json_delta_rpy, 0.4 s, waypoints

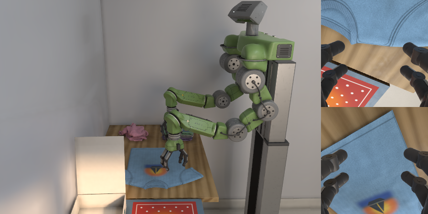R 428 -166 129, -1 0 -100, -89 45 1, 74, tips 18 -43 147, 18 47 146, -18 47 146, -18 -47 146. L 429 193 117, 0 1 -100, -89 -45 0, 77, tips 18 45 147, 18 -48 147, -18 -48 147, -18 47 147. Base. Camera 498 1551 910, 0 -94 -33, -100 0 -1

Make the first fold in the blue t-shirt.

{"right": {"position": {"x": 6.3, "y": -14.6, "z": -32.4}, "rotation": {"roll": -0.3, "pitch": -0.4, "yaw": 16.1}, "grip": 0.48, "thumb": {"thumb_x": 0.0, "thumb_y": 6.7, "thumb_z": 0.0}, "index": {"index_x": 0.0, "index_y": -9.2, "index_z": 0.0}, "middle": {"middle_x": 0.0, "middle_y": -9.2, "middle_z": 0.0}, "ring": {"ring_x": 0.0, "ring_y": 8.8, "ring_z": 0.0}}, "left": {"position": {"x": 4.6, "y": -14.7, "z": -27.2}, "rotation": {"roll": -0.2, "pitch": -0.1, "yaw": -15.9}, "grip": 0.48, "thumb": {"thumb_x": 0.0, "thumb_y": -7.8, "thumb_z": 0.0}, "index": {"index_x": 0.0, "index_y": 8.3, "index_z": 0.0}, "middle": {"middle_x": 0.0, "middle_y": 8.3, "middle_z": 0.0}, "ring": {"ring_x": 0.0, "ring_y": -8.0, "ring_z": 0.0}}}
